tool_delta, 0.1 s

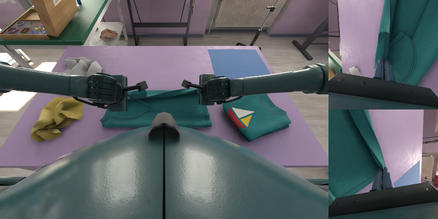R 158 454 393, 1 76 65, 0 -65 76, 3. L -146 412 328, -1 83 56, 0 56 -83, 3. Base. Head 0 57. Camera 1309, 0 84 54, 100 0 0

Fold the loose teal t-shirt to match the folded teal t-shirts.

R499496499494500500499 L500518504505500500498 B500500500
